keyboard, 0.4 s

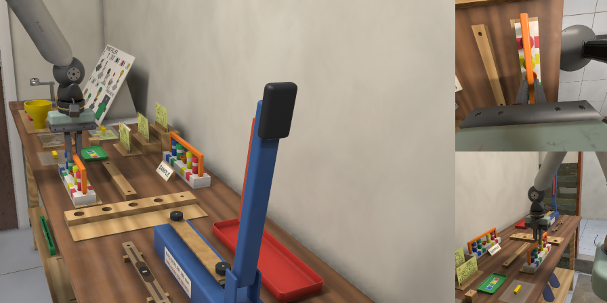R -387 442 1185, 0 100 0, -89 0 -46, 11. Base. Camera 537, 2 33 94, 100 -5 0

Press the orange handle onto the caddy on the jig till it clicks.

> f15 x10
